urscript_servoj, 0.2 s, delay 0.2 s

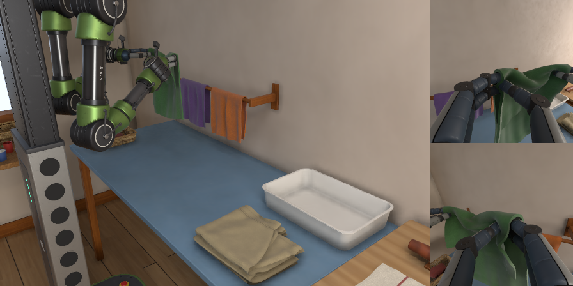R joints -22 -20 139 67 -55 36, 448 37 546, 86 51 0, 51 -86 0, 0, tips 0 -7 146, 12 3 148, -12 5 147. L joints 40 -14 134 99 -105 32, 448 224 546, 89 -45 0, -45 -89 0, 0, tips 0 4 141, 12 -6 144, -12 -6 144. Torso joints 837. Base. Camera -337 -1347 811, 54 75 -38, 80 -59 -3
servoj([-0.3801, -0.3456, 2.4214, 1.1695, -0.9539, 0.6370]) # right
rq_move(255) # right
set_thumb([0.000, -0.007, 0.146]) # right
set_index([0.012, 0.003, 0.148]) # right
set_middle([-0.012, 0.005, 0.147]) # right
servoj([0.6995, -0.2404, 2.3440, 1.7239, -1.8288, 0.5536]) # left
rq_move(255) # left
set_thumb([0.000, 0.004, 0.141]) # left
set_index([0.012, -0.006, 0.144]) # left
set_middle([-0.012, -0.006, 0.144]) # left
set_torso([0.837])
set_base([0.000, 0.000, 0.0000])

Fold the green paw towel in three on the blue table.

servoj([-0.3792, -0.3464, 2.4216, 1.1710, -0.9540, 0.6355]) # right
set_thumb([0.000, 0.023, 0.127]) # right
set_index([0.012, -0.022, 0.133]) # right
set_middle([-0.012, -0.019, 0.133]) # right
servoj([0.6986, -0.2410, 2.3448, 1.7231, -1.8278, 0.5533]) # left
set_thumb([0.000, -0.014, 0.130]) # left
set_index([0.012, 0.009, 0.137]) # left
set_middle([-0.012, 0.011, 0.136]) # left
set_base([0.000, 0.000, 0.0001])
